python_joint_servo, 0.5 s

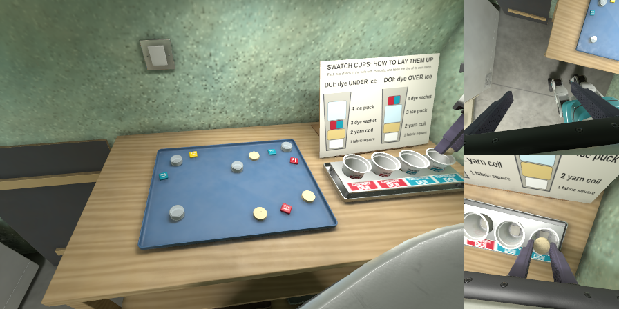R joints 74 92 -69 45 87 -94 -29, 250 -782 104, 0 1 -100, -30 -96 -1, 35. L joints -8 140 42 92 -36 107 -146, 342 278 426, 0 0 -100, 0 -100 0, 128. Torso joints 376. Base. Head -28 43. Camera 143 -39 491, 65 -34 -68, -47 -88 0
right.servo_j([1.286, 1.606, -1.208, 0.790, 1.526, -1.640, -0.514])
right.gripper.move(0.035)
left.servo_j([-0.147, 2.449, 0.737, 1.609, -0.633, 1.859, -2.540])
left.gripper.move(0.128)
torso.move(0.376)
base.move(0.000, 0.000, 0.000)
head.move(-0.489, 0.751)

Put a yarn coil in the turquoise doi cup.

right.servo_j([1.276, 1.590, -1.216, 0.756, 1.526, -1.621, -0.531])
right.gripper.move(0.031)
left.servo_j([-0.148, 2.450, 0.737, 1.608, -0.632, 1.859, -2.540])
head.move(-0.488, 0.751)
